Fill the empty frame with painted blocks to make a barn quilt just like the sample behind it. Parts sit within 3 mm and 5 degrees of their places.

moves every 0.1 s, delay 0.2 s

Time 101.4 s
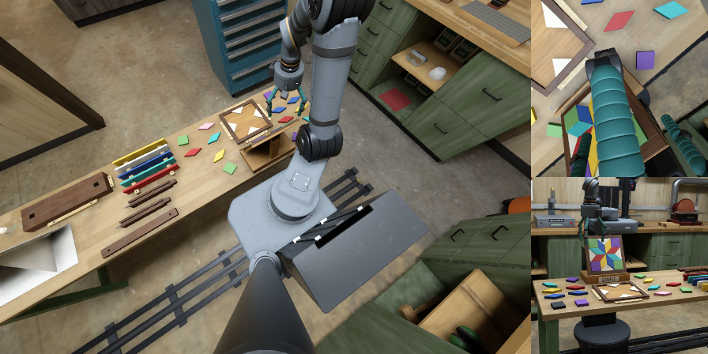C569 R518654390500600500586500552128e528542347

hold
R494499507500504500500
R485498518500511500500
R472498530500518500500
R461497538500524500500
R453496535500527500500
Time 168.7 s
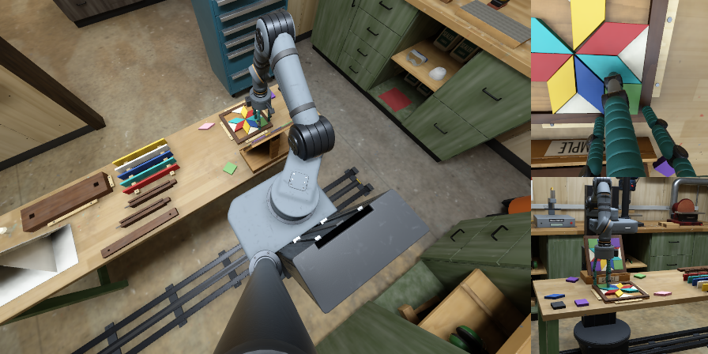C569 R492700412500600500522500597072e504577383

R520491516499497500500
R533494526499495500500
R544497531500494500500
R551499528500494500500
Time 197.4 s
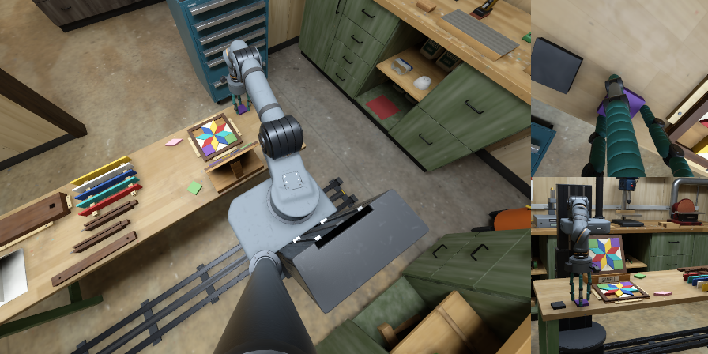C569 R464705440500600500532500405063e482604391

R494480495
R487481488
R475484479
R464489472499501499500e479483485
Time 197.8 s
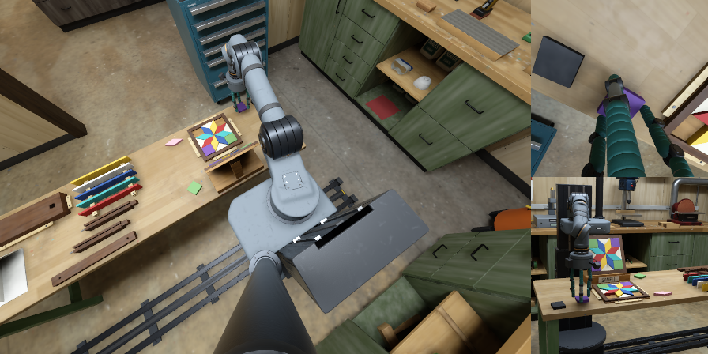C569 R462698439500600501532501405064e480596389

R459495467
R461499468500501500500
R464503471
R471505476
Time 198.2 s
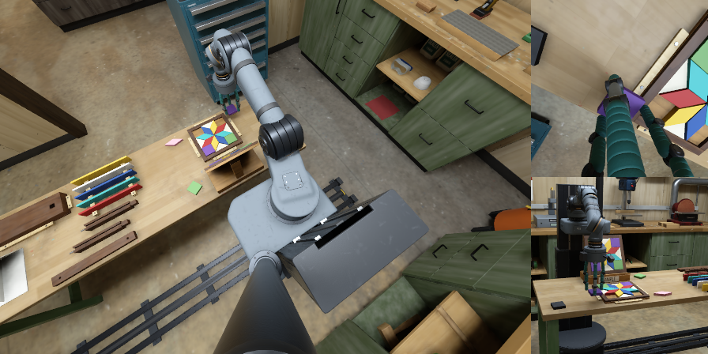C569 R447694426501600500531500405064e470589382

R480506484
R489506492
R496504497
hold
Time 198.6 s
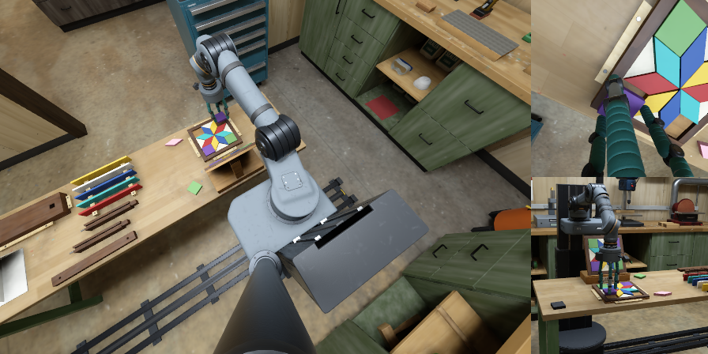C569 R436696418501600501531500405064e463589378

hold
R501501500
R501503499
R500504499
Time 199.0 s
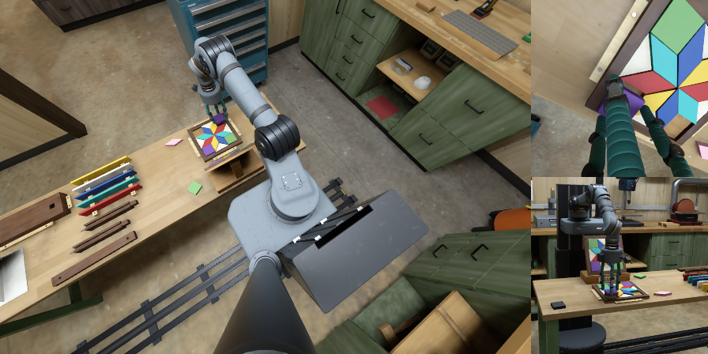C569 R435697417500600500531500405064e463590378

R500505500
R500505500
R499504499
R498502496
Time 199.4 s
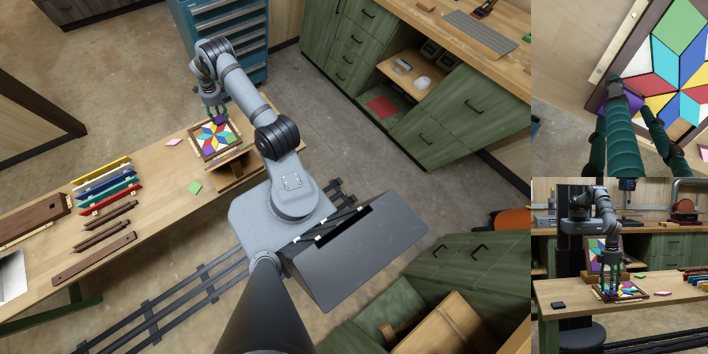C569 R435699417500600500531500405064e463591378

R498501496
R499501498
R500502499
R500503500
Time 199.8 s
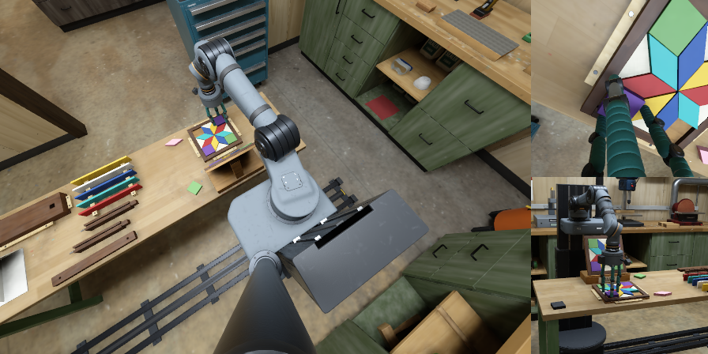C569 R435700416500600500531500405064e462591378

R500503501
hold
hold
R500500500
